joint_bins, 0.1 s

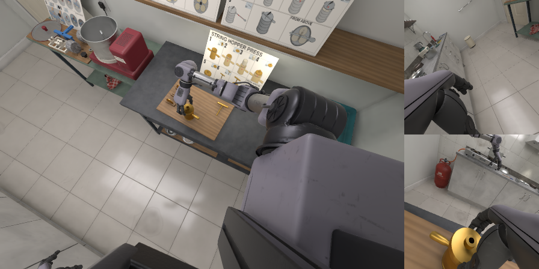R joints 11 35 78 72 -94 -77, 403 -413 113, -17 3 -98, 25 97 -1, 62, tips 14 9 125, 24 86 126, 5 85 125, -11 40 59, -27 38 55. L joints 21 20 75 22 -60 -6, 593 424 151, 0 0 -100, -100 0 0, 96, tips 15 12 123, 26 -105 124, 5 -106 125, -16 -106 122, -40 -102 103. Torso joints 607. Base. Camera 178 -49 892, 11 -29 -95, -94 -34 0

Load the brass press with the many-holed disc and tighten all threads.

109 135 146 125 162 170 125 128 128 128 128 128 128 128 128 128 128 129 127 128 128 128 128 128 128 128 128 128 255 128 128 128 128 128 128 128 128 128 128 128 128 128 128 128 128 128 128 128
